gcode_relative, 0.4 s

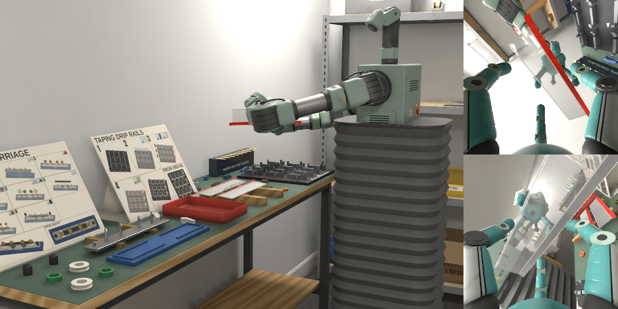R 538 -79 238, -25 95 21, -9 19 -98, 92, tips 0 -56 147, 46 28 147, -46 27 147. L 499 -20 278, 14 -97 -20, 0 20 -98, 105, tips 0 61 146, 52 -31 147, -52 -30 147. Base. Camera -528 2274 505, 46 -87 -16, -88 -47 0

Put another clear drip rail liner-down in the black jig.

T1 G91 G1 X10.7 Y-15.7 Z-25.2 A-17.9 B10.0 C-14.0 S77.6
T2 G91 G1 X-10.5 Y85.9 Z-36.6 A15.3 B-9.2 C-18.5 S106.6
